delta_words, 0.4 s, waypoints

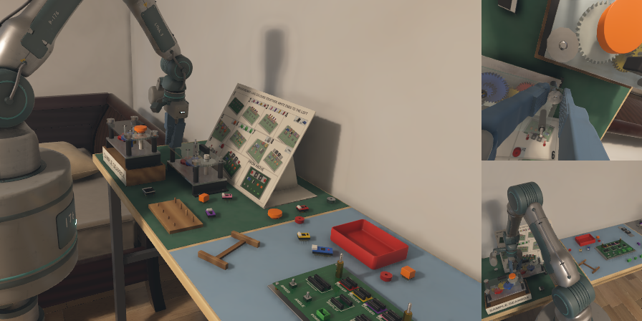R -202 461 1395, -9 99 12, -54 -15 83, 22. Base. Camera 1363, 2 35 94, 100 -5 0

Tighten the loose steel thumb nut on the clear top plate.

R right 3 down 1 away 2 cw 11 close 8 B500500500
